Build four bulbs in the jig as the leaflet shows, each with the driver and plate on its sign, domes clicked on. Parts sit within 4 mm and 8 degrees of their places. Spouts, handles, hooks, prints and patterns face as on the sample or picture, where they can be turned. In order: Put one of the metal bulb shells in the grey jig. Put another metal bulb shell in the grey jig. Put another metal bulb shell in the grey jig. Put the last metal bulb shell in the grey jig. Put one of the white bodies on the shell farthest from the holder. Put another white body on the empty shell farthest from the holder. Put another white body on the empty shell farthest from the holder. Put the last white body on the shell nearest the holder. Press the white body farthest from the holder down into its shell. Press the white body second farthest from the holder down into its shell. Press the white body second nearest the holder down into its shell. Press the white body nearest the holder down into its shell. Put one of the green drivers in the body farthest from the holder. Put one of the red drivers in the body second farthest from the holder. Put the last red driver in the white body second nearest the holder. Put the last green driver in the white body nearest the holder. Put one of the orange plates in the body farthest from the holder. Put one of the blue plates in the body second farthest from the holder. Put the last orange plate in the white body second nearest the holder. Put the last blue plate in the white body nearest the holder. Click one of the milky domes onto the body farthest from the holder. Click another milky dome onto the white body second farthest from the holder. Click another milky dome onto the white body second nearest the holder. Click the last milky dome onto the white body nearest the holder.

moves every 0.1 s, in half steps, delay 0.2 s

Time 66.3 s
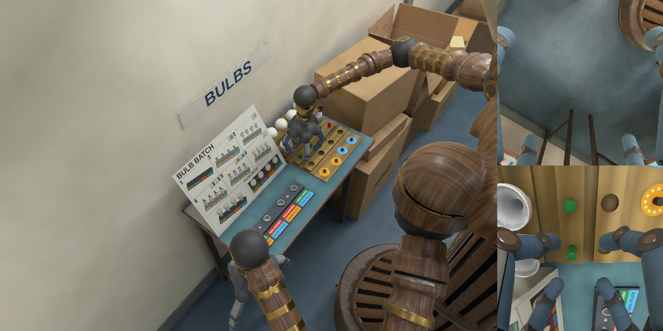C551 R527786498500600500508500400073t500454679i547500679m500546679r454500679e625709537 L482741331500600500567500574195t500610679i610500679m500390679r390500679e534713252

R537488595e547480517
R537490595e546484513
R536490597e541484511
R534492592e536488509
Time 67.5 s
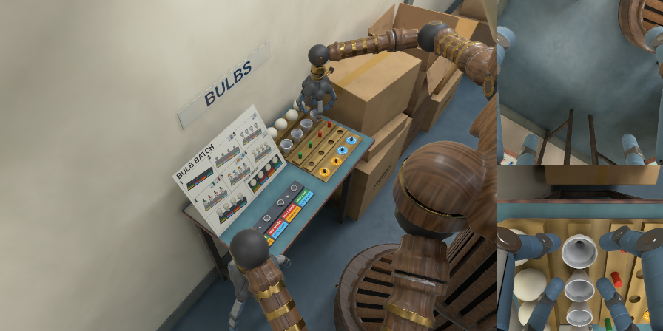C551 R546785551500600499508499400073t500453679i547500679m500546679r454500679e649701544 L482741331500600500567500574195t500610679i610500679m500390679r390500679e534713252

hold
R501512499t500506500i494500500m500494500r506500500
R500524497
R500526497t500506500i494500500m500494500r506500500
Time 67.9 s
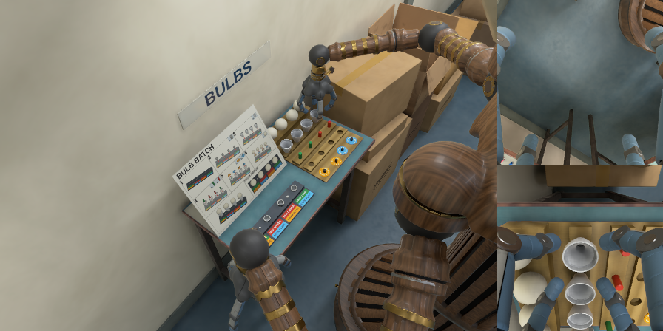C551 R546785551500600500508500400073t500453679i547500679m500546679r454500679e650702544 L482741331500600500567500574195t500610679i610500679m500390679r390500679e534713252

R503520500t500506500i494500500m500494500r506500500
R504512501t500506500i494500500m500494500r506500500
R503506500t500506500i494500500m500494500r506500500
Rt500506500i494500500m500494500r506500500
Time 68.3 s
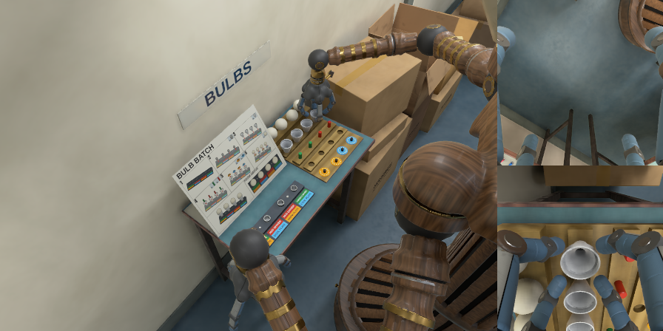C551 R546790551500600500508500400059t500461679i540500679m500540679r460500679e649705543 L482741331500600500567500574195t500610679i610500679m500390679r390500679e534713252

Rt500501500i499500500m500499500r506500500
Rt500503498i495500498m500495498r505500498
Rt500507496i489500495m500489495r510500495
Rt500511495i484500493m500484493r514500493
Ri484500493m500483493r515500493
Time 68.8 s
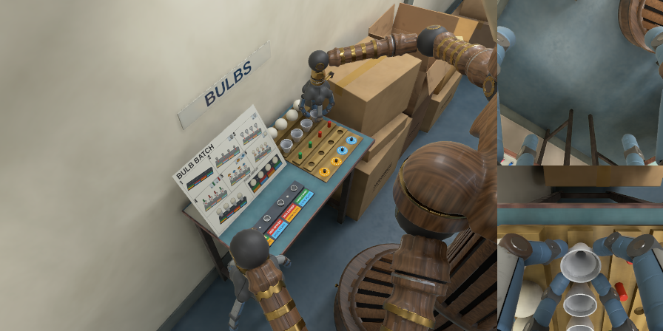C551 R546791551500600500508500400051t500465679i536500680m500536680r466500680e649705543 L482741331500600500567500574195t500610679i610500679m500390679r390500679e534713252

hold
R503488500t500510496r514501494
R503474500m500484493
R501456501e497472509
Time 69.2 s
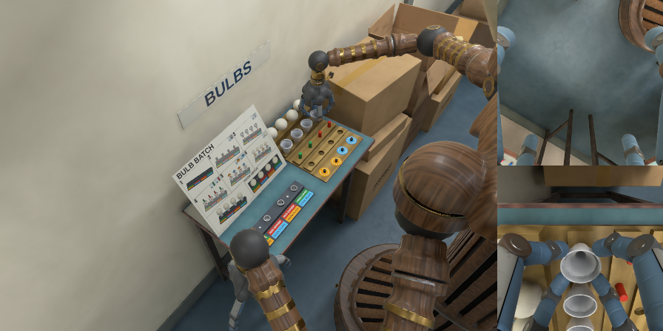C551 R546791551500600500508500400048t500466679i535500679m500534679r467499679e649705543 L482741331500600500567500574195t500610679i610500679m500390679r390500679e534713252

R501444499
R498442490
R494446478
R483458457
